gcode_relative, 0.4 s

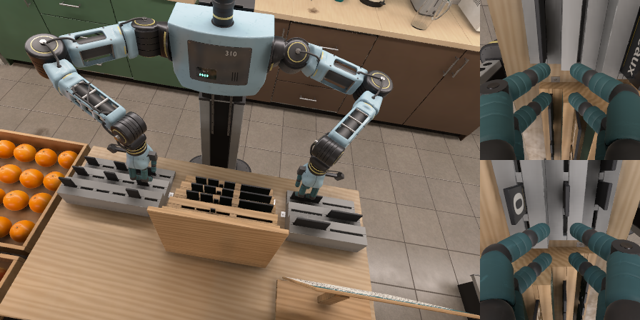R 406 -201 978, 0 1 -100, -100 6 0, 19, tips 19 -18 131, 19 18 131, -19 18 131, -19 -17 131. L 395 329 966, 0 -3 -100, 100 -6 0, 19, tips 19 18 131, 19 -18 131, -19 -17 131, -19 18 131. Base. Camera 858 76 1754, -58 3 -82, -8 99 9

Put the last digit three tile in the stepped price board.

T1 G91 G1 X-6.2 Y-17.8 Z-40.5
T2 G91 G1 X-15.7 Y30.9 Z-34.1 A0.8 B-0.1 C-0.1 S19.2
